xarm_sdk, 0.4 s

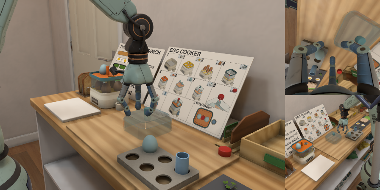R 394 -118 119, 1 1 -100, 99 -12 1, 52, tips 0 -34 147, 29 17 146, -30 17 147. Base. Camera -43 -716 395, 58 76 -30, 80 -60 0
arm.set_servo_cartesian([394.0, -117.9, 118.5, 179.5, -0.8, 83.2])
arm.set_gripper_position(312)
arm.move_thumb(0.0, -34.0, 146.9)
arm.move_index(29.4, 16.6, 146.5)
arm.move_middle(-29.7, 17.3, 146.7)
base.move(0.0, 0.0, 0.0)

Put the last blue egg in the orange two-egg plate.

arm.set_servo_cartesian([370.5, -199.4, 96.5, 179.6, -0.2, 80.7])
arm.move_thumb(0.0, -34.1, 146.9)
arm.move_index(29.0, 16.2, 146.2)
arm.move_middle(-29.3, 16.9, 146.6)
